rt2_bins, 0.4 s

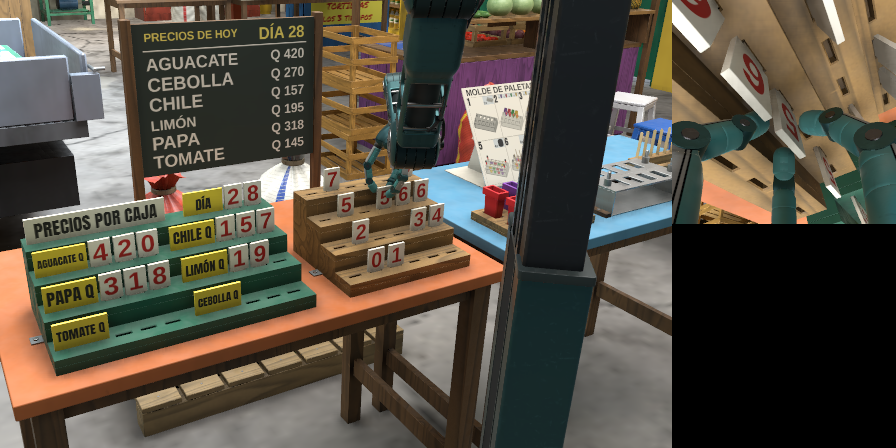R 184 -455 157, 20 17 -96, 32 92 23, 28, tips 0 -22 152, 20 11 153, -19 11 153. Base. Camera 60 1063 709, 14 -91 -39, -99 -16 2

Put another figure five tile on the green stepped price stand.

0 128 128 127 128 128 128 206 128 128 128 128 128 128 128 128 128 128 128 128
